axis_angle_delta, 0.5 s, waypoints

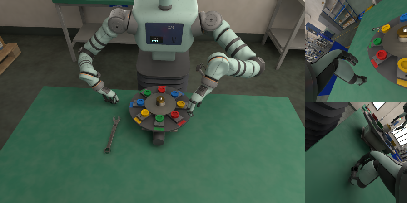R 338 -265 -2, 0 0 -100, 28 96 0, 6, tips 15 25 90, 15 51 92, 6 37 56. L 522 143 174, 0 0 -100, -79 61 0, 48, tips 13 -9 105, 17 -70 105, 4 -69 105. Base. Camera 1142 18 822, -71 -6 -70, -7 100 -1

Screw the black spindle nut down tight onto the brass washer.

right position: 0.5 1.6 3.6; gripper: 0.0; thumb: 0.0 0.5 -0.2; index: 0.1 -0.6 -0.2; middle: 0.0 0.1 -0.3
left position: 0.0 0.1 0.0; rotation: 0.42 -0.54 -0.73 0.4; gripper: 4.7; thumb: 0.0 0.0 0.0; index: 0.0 0.0 0.0; middle: 0.0 0.0 0.0
base: 0.0 0.0 -0.1
